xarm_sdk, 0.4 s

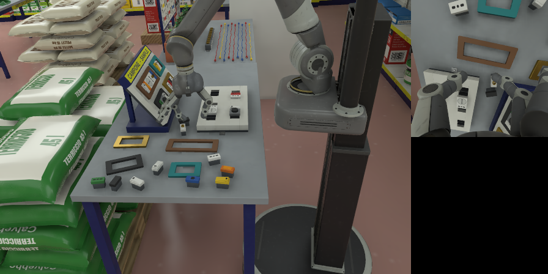R 472 85 124, -6 -2 -100, 96 26 -6, 53, tips 0 -39 176, 30 125 156, 0 38 178, -30 125 157. Base. Camera 102 1177 773, 24 -80 -55, -97 -24 -7
arm.set_servo_cartesian([471.6, 84.9, 124.2, -176.3, 0.2, 105.2])
arm.set_gripper_position(299)
arm.move_thumb(0.0, -39.1, 175.7)
arm.move_index(30.3, 125.1, 156.4)
arm.move_middle(0.0, 37.7, 178.5)
arm.move_ring(-30.3, 124.8, 156.7)
base.move(0.0, 0.0, 0.0)

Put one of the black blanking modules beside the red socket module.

arm.set_servo_cartesian([470.1, 83.9, 125.1, -176.4, 0.2, 105.2])
arm.move_thumb(0.0, -40.1, 175.7)
arm.move_index(30.3, 125.2, 156.3)
arm.move_middle(0.0, 37.3, 178.4)
arm.move_ring(-30.3, 124.2, 157.4)
base.move(8.6, 0.0, 2.8)
